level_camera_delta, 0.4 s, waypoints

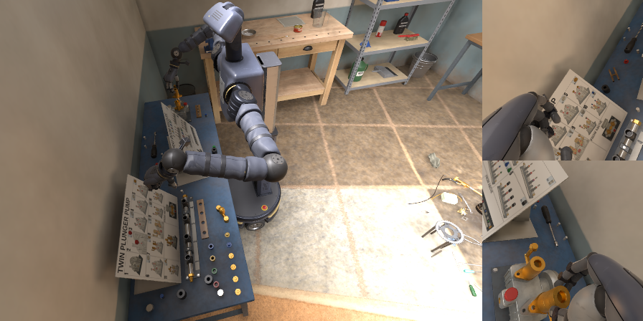R -472 872 1341, 1 100 1, -55 1 -84, 24, tips 14 27 124, 24 65 126, 6 66 125, -10 43 56, -22 42 51. L -309 706 469, 0 100 0, 96 0 -27, 23, tips 17 -21 106, 16 -73 108, 6 -44 74, -10 -40 66, -21 -39 60. Base. Camera 1860, -3 77 63, 100 4 0

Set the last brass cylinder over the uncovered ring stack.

R500510500500499500485t504530489i497483494m499486494r500500500l500500500 L500500500500500500501t500500500i500500500m500500500r500500500l500500500 B500500500
